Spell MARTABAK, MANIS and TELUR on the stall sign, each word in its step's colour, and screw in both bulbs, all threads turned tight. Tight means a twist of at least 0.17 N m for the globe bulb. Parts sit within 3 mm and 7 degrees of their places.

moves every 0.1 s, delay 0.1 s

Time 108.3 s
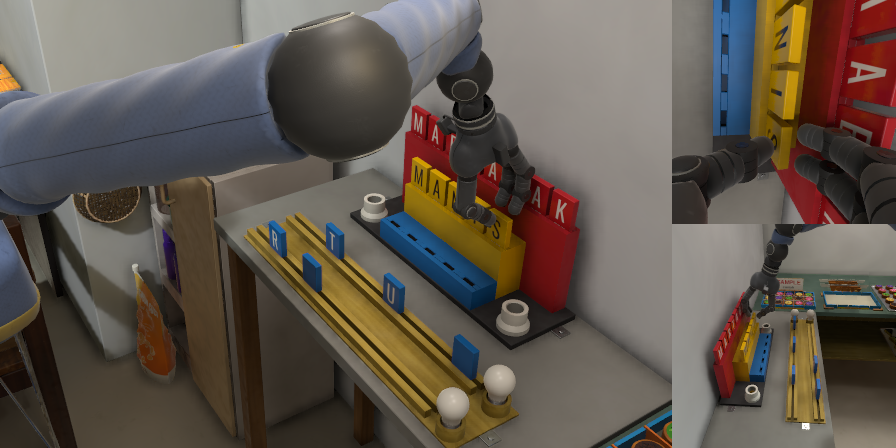C533 R563671521530593519575465556020t500479676i515521679m485521678e499568405

R463491514485458497500
R463498515483452497500t500499501e499478522
R463502514484450498500
R464504513485450499500
R464505513486449499500
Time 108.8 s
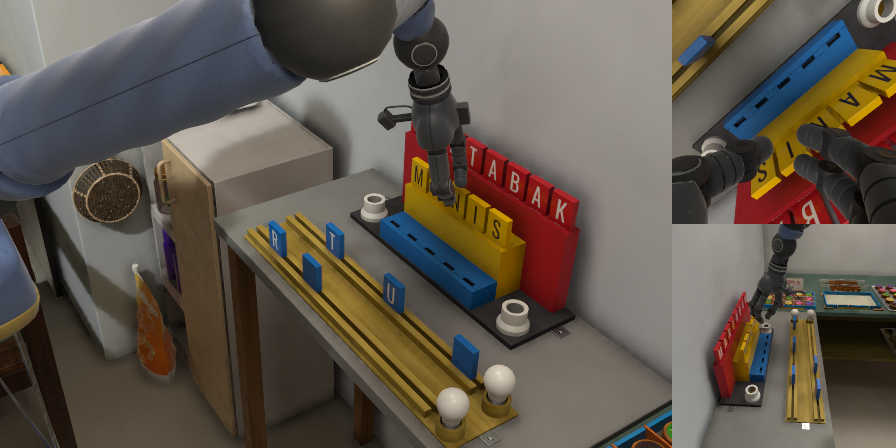C533 R544667529522596514510484598020t500478677i515521678m485520678e496554415

R463507514488449500500
R464509513489449501500
R465510513490449501500
R466511512491449501500
R466512512492448502500e502492527
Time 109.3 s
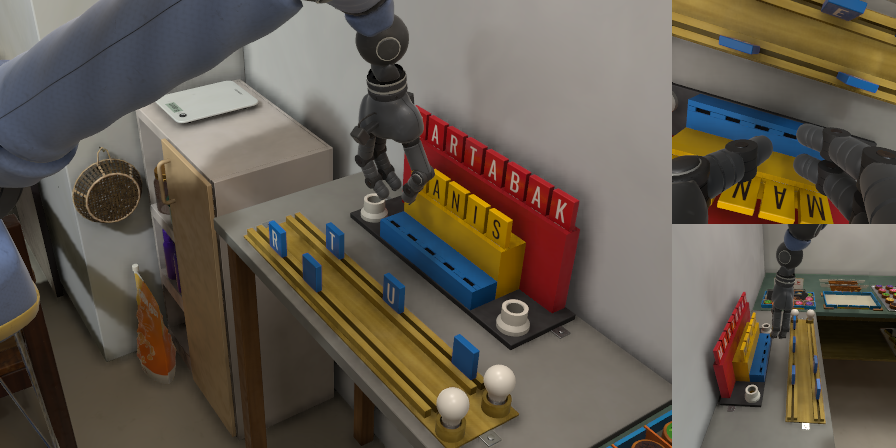C533 R524672536512599508422505563020t500478677i515521678m485520678e494542430

R467514512493448503500e503494528
R468517512494448504500e503495530
R469520511495451504500e505500530
R473523510497462504500e514516520
R479524508499474503500e518523513
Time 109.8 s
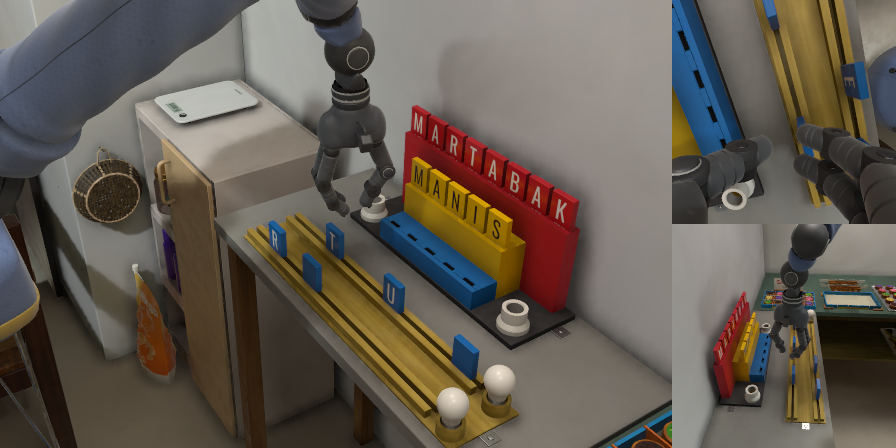C533 R506682542502600501405502469020t500478677i515521678m485520678e494537448

R487519503500487502500e513517508
R493511502e507510506
R496504501500500500500e505507501
R498500500e503505499
hold
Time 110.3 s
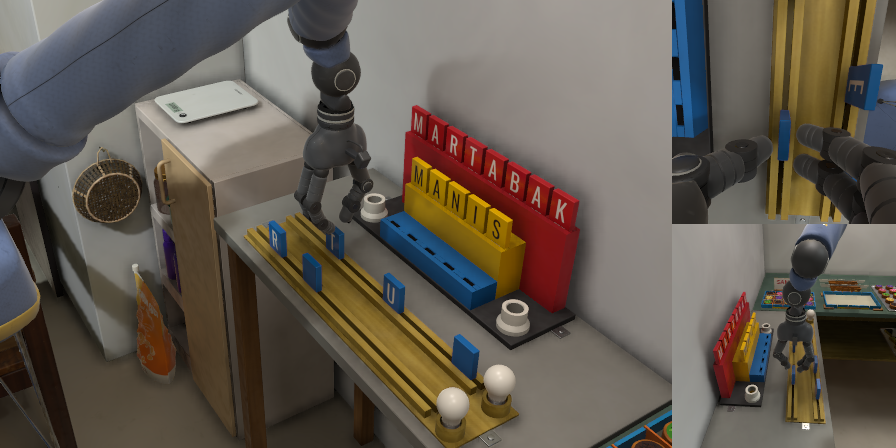C533 R500691545499600499415499447020t500478677i515521678m485520678e500544453

hold
R499508499500500499500
R499516499t500505500i500495500m500495500
R499518500t500506500i500494500m500494500
R499514500501500500500t500506500i500494500m500494500
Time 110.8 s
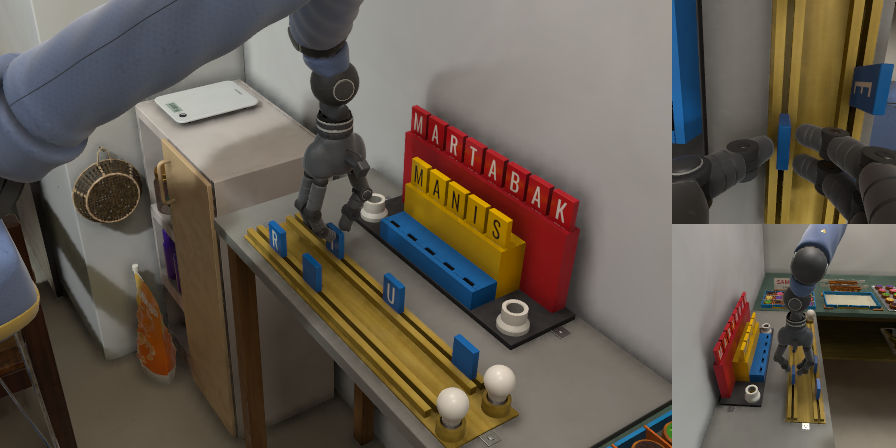C533 R500696545500600499415499447015t500481677i515518678m485518679e501546455

R499507500t500506500i500494500m500494500
R499498500t500502499i500499499m500499499
R498490500t500504498i500497498m500497498
R500483501t500508496i500494497m500494497e498498492
R510472504t500510496i500493497m500492497e502506485
